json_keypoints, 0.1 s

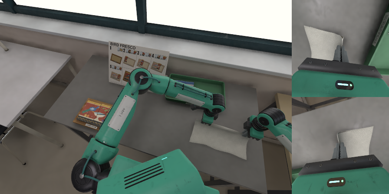R 498 -392 50, -1 0 -100, -100 5 1, 2. L 510 -167 51, 0 0 -100, 100 -6 0, 2. Base. Camera 95 17 838, 51 21 -84, 31 -95 -4
{"right": {"points": [499.8, -391.1, 170.5, 509.4, -392.1, 50.3, 487.0, -391.0, 50.6]}, "left": {"points": [509.8, -166.8, 170.5, 520.9, -167.3, 50.5, 498.5, -166.0, 50.6]}, "base": [0.0, 0.0, 0.000]}

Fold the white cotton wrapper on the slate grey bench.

{"right": {"points": [526.1, -393.1, 149.5, 537.7, -394.3, 29.4, 513.6, -393.1, 29.5]}, "left": {"points": [535.5, -168.7, 150.1, 548.2, -169.5, 30.2, 524.1, -168.1, 30.0]}, "base": [0.0, -0.3, 0.000]}
